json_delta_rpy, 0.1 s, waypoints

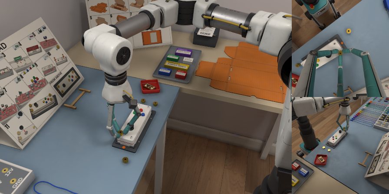R 511 44 851, 0 0 -100, 86 50 0, 14, tips 0 -13 198, 11 7 199, -11 6 198. Base. Camera 197 564 1470, 31 -72 -62, -92 -40 1

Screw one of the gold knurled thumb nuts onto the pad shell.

{"arm": {"position": {"x": 0.2, "y": -0.2, "z": 0.3}, "rotation": {"roll": 0.0, "pitch": 0.1, "yaw": -38.0}, "grip": 0.00, "thumb": {"thumb_x": 0.0, "thumb_y": 4.4, "thumb_z": -0.7}, "index": {"index_x": -9.1, "index_y": -5.1, "index_z": -3.1}, "middle": {"middle_x": 7.8, "middle_y": -4.8, "middle_z": -2.9}}, "base": {"forward": -0.1, "left": 0.1, "turn_left": 0.0}}
